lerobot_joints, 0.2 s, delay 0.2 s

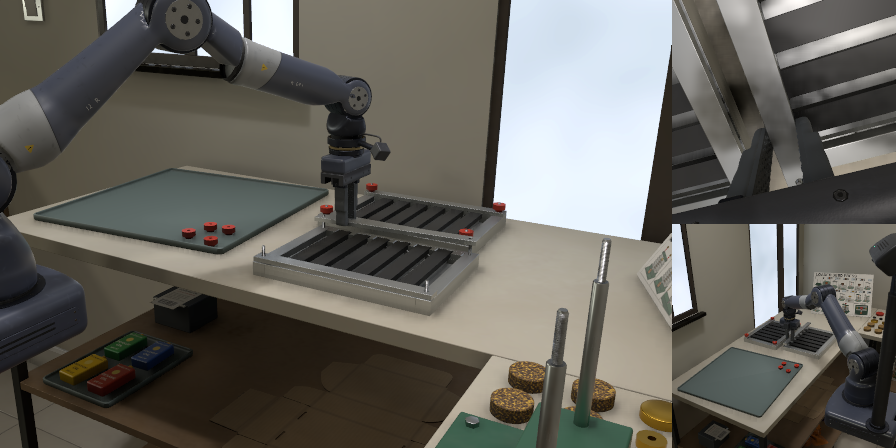R joints 29 61 47 -1 72 61, 594 -305 54, -1 -2 -100, -100 -1 1, 24. Torso joints 511. Base. Camera -505 -889 445, 83 46 -31, 49 -87 1
{"j1.pos": 29.4, "j2.pos": 60.7, "j3.pos": 47.4, "j4.pos": -1.2, "j5.pos": 71.7, "j6.pos": 60.6, "grip.pos": 21, "t1.pos": 511.2, "forward.pos": 0.0, "left.pos": 0.0, "turn_left.pos": 0.0}

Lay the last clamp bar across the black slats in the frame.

{"j1.pos": 29.3, "j2.pos": 61.2, "j3.pos": 47.5, "j4.pos": -1.3, "j5.pos": 71.2, "j6.pos": 60.6, "grip.pos": 0, "t1.pos": 511.3, "forward.pos": 0.0, "left.pos": -0.1, "turn_left.pos": 0.0}
